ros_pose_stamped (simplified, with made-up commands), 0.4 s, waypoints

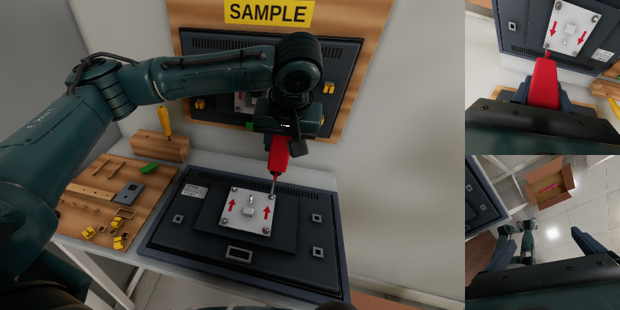R 304 -325 317, 0 0 -100, 0 -100 0, 110. L 484 91 231, 33 6 -94, -19 98 -1, 42. Base. Head 24 41. Camera 105 34 530, 69 31 -66, 41 -91 0
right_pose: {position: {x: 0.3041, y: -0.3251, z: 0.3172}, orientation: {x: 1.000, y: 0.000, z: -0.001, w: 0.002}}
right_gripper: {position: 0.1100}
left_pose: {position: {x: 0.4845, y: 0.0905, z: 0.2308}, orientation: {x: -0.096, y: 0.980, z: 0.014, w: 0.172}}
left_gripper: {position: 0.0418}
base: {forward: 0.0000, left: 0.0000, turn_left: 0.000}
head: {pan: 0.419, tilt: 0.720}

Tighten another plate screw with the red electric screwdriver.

right_pose: {position: {x: 0.3051, y: -0.3247, z: 0.3169}, orientation: {x: 1.000, y: 0.000, z: -0.001, w: 0.002}}
left_pose: {position: {x: 0.4845, y: 0.0903, z: 0.2333}, orientation: {x: -0.104, y: 0.980, z: 0.018, w: 0.171}}
left_gripper: {position: 0.0314}
